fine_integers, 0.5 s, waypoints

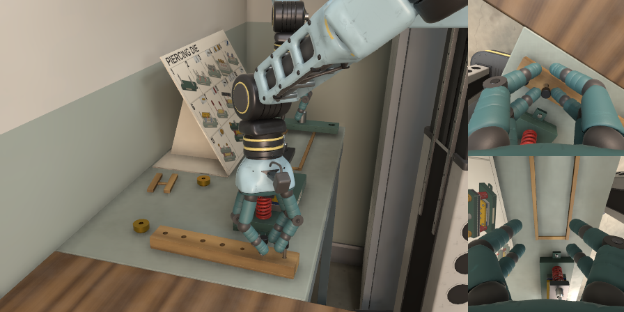R 276 -129 937, 0 0 -100, -96 27 0, 57, tips 18 -37 131, 19 36 131, -19 36 130, -19 -37 131. L 338 329 879, -5 20 -98, 97 24 0, 9, tips 19 12 131, 19 -13 131, -19 -14 131, -19 14 131. Base. Camera 376 906 1273, 2 -92 -40, -100 -2 -1
27585,-12883,93677,18942,-25043,-3,5673,1842,-3673,13128,1857,3620,13054,-1857,3613,13050,-1857,-3733,13117,33811,32866,87908,-18280,-23431,-1886,852,1856,1179,13099,1857,-1293,13084,-1857,-1412,13088,-1857,1432,13097,0,0,0

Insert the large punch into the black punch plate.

27596,-12865,93676,18940,-25042,-2,5699,1843,-3694,13129,1857,3654,13057,-1857,3647,13052,-1857,-3699,13116,33886,32825,90087,-18281,-23431,-1885,0,1856,779,12899,1857,-593,12784,-1857,-584,12767,-1857,603,12775,-3,18,-3
